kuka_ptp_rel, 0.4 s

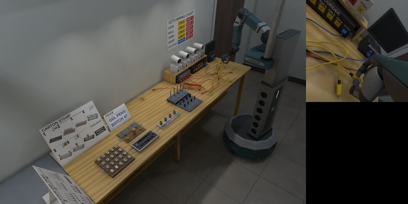R joints 9 61 121 -38 -10, 503 -63 46, -3 -10 -99, 100 -3 -2, 0, tips 18 36 105, 19 56 108, 6 44 64. Torso joints 778. Base. Camera -896 1890 1243, 67 -45 -59, -59 -80 -6

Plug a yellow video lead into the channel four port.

PTP_REL {A1 -6.04, A2 -0.93, A3 -6.97, A4 11.64, A5 -24.05}
